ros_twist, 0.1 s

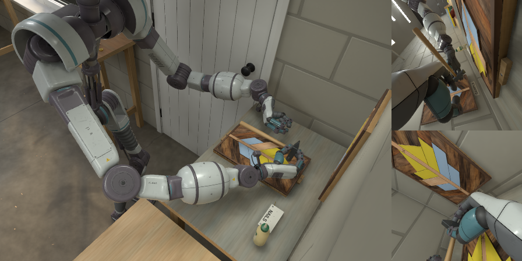R 853 97 1000, 12 99 -7, 98 -13 -13, 16, tips 34 38 153, 32 74 154, 9 75 154. L 811 234 991, 98 -18 -12, 16 98 -15, 6, tips 24 -39 133, 26 -77 135, 9 -54 92. Base. Camera 787 -750 1897, -27 63 -73, 90 43 3

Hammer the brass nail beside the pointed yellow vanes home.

right_twist: {linear: {x: -0.062, y: -0.050, z: 0.033}, angular: {x: -0.32, y: -0.31, z: 0.47}}
right_gripper: {position: 0.001}
right_thumb: {thumb_x: 0.013, thumb_y: 0.001, thumb_z: -0.001}
right_index: {index_x: 0.000, index_y: 0.000, index_z: 0.000}
right_middle: {middle_x: 0.000, middle_y: 0.000, middle_z: 0.000}
left_twist: {linear: {x: 0.000, y: 0.000, z: 0.000}, angular: {x: 0.00, y: 0.00, z: 0.00}}
left_gripper: {position: 0.006}
left_thumb: {thumb_x: 0.000, thumb_y: 0.000, thumb_z: 0.000}
left_index: {index_x: 0.000, index_y: 0.000, index_z: 0.000}
left_middle: {middle_x: 0.000, middle_y: 0.000, middle_z: 0.000}
cmd_vel: {linear: {x: 0.000, y: 0.000}, angular: {z: 0.00}}
